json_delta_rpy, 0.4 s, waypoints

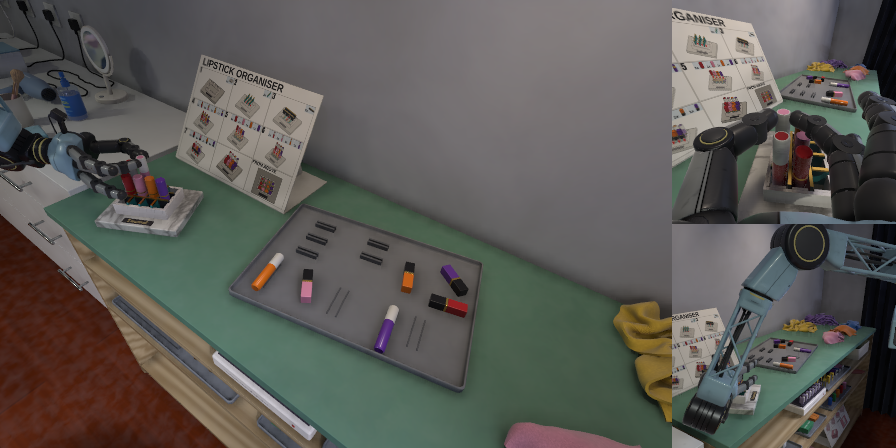R 670 287 127, 42 -91 -2, -91 -42 0, 12, tips 0 -19 175, 30 95 176, 0 16 178, -30 95 176. Camera 224 -422 581, 70 30 -65, 45 -89 8

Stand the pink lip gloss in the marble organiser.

{"arm": {"position": {"x": -0.5, "y": 0.0, "z": -13.0}, "rotation": {"roll": -0.6, "pitch": -0.4, "yaw": -0.2}, "grip": 0.00, "thumb": {"thumb_x": 0.0, "thumb_y": 10.5, "thumb_z": -4.1}, "index": {"index_x": 0.0, "index_y": -0.2, "index_z": 0.1}, "middle": {"middle_x": 0.0, "middle_y": -17.2, "middle_z": -7.6}, "ring": {"ring_x": 0.0, "ring_y": -0.1, "ring_z": 0.0}}}
